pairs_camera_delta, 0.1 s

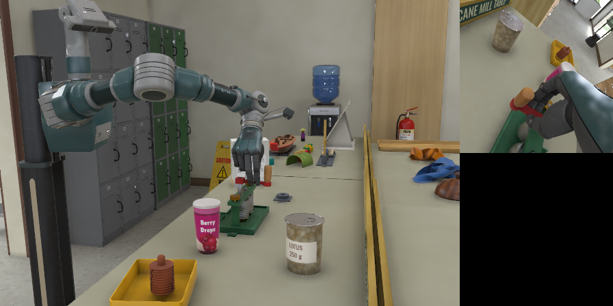R 69 71 1174, 6 99 12, -26 14 -96, 9, tips 15 33 124, 23 58 125, 7 57 124, -11 43 56, -22 42 51. Camera 414, -2 -98 -18

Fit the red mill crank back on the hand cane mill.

position x=+0 y=+4 z=+1 rotation rx=+0.0 ry=-0.1 rz=-0.1 grip=-9 thumb thumb_x=+2 thumb_y=+26 thumb_z=-10 index index_x=-2 index_y=-13 index_z=-5 middle middle_x=-1 middle_y=-12 middle_z=-5 ring ring_x=+0 ring_y=+0 ring_z=+0 little little_x=+0 little_y=+0 little_z=+0
